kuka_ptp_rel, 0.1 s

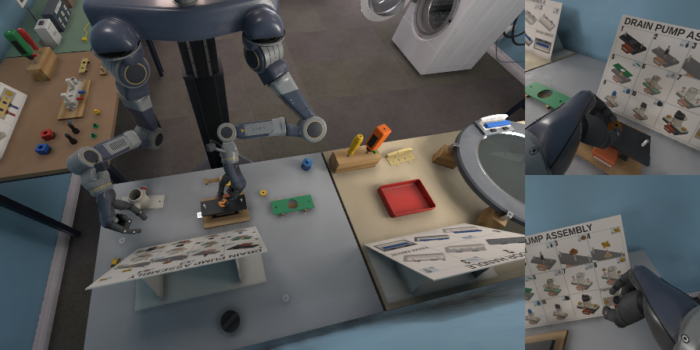R joints 56 12 -27 111 46 -79 20, 487 -255 151, 28 68 -68, 93 -38 0, 14, tips 15 26 124, 15 67 125, 6 43 74, -10 40 66, -22 39 59. L joints 33 49 -116 115 -13 -88 150, 430 4 88, 45 -55 -70, -77 -64 0, 5, tips 15 -32 125, 15 -60 126, 7 -45 63, -10 -42 56, -22 -42 51. Torso joints 584. Base. Camera 790 44 863, -49 13 -86, 21 98 3

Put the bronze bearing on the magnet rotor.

R: GRIP(13.7)
L: PTP_REL {A1 0.21, A2 -0.26, A3 -0.53, A4 -0.54, A5 -0.45, A6 0.49, A7 0.36}
L: GRIP(0.0)
